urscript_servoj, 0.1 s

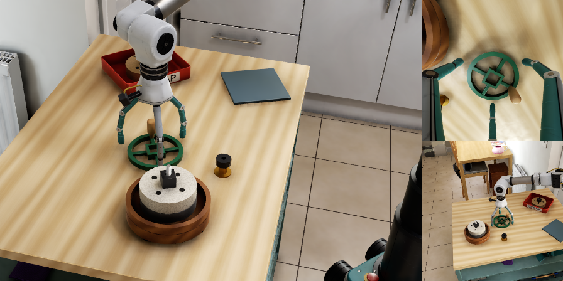R joints 67 54 -79 68 -101 77 -55, 596 -393 19, 0 0 -100, -36 -93 0, 156, tips 0 -84 199, 73 43 200, -73 42 200. Torso joints 432. Base. Camera 1166 629 932, -46 -65 -60, -83 55 4
servoj([1.1624, 0.9392, -1.3724, 1.1834, -1.7598, 1.3403, -0.9643])
rq_move(28)
set_thumb([0.000, -0.084, 0.199])
set_index([0.073, 0.043, 0.200])
set_middle([-0.073, 0.042, 0.200])
set_torso([0.432])
set_base([0.000, 0.000, 0.0000])

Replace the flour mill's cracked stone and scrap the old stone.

servoj([1.1509, 0.9357, -1.3736, 1.1775, -1.7630, 1.3243, -0.9658])
set_middle([-0.073, 0.043, 0.200])
set_base([0.000, 0.000, -0.0001])
